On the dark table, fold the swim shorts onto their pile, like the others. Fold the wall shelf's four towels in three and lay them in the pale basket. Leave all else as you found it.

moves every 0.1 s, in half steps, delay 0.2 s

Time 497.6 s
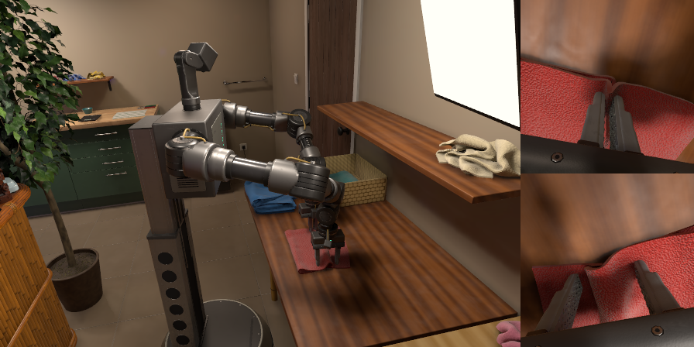C524 R549702500500600500400500495059e527597455 L544703556500600500599501515007e536598605

hold
hold
R500500500500500500493
hold
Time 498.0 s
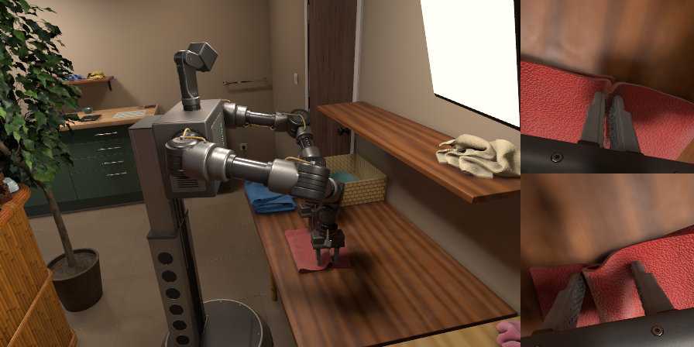C524 R549702500500600500400500495052e527597455 L544703556499600500599501515007e536598605

hold
hold
R500500500500500500490
R500500500500500500490
R500500500500500500503
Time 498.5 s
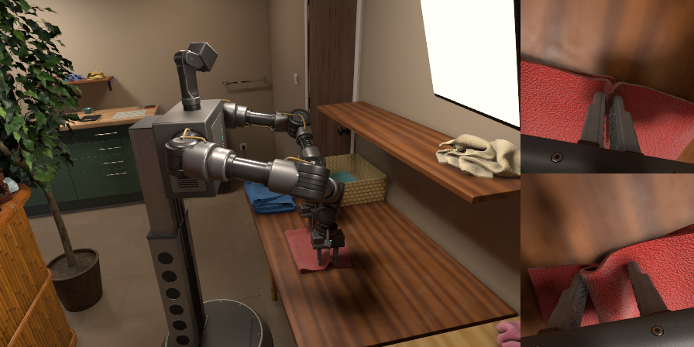C524 R549702500500600500400500495039e527597455 L544703556499600500599501515007e536598605

hold
R500500500500500500496
hold
hold
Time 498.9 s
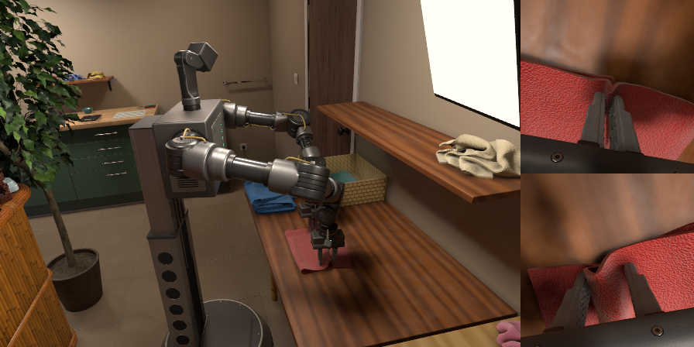C524 R549702500500600500400500495038e527597455 L544703556499600500599501515007e536598605

hold
hold
hold
R501500502500500500492
hold
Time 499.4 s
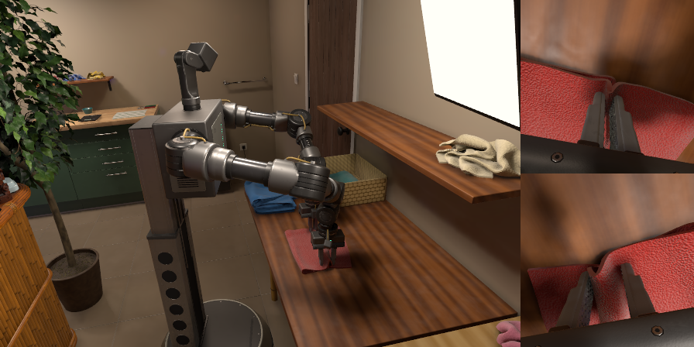C524 R549702500500600500400500495032e527597455 L544703556499600500599501515007e536598605

hold
hold
R500502500500500500494
hold
hold
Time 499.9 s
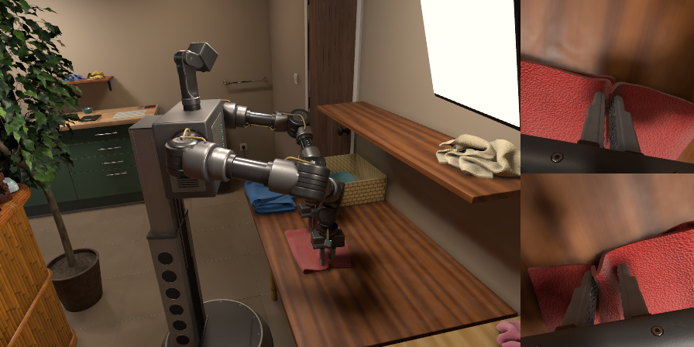C524 R549702500500600500400500495024e527597456 L544703556499600500599501515007e536598605

hold
R500500500500500500493
hold
hold
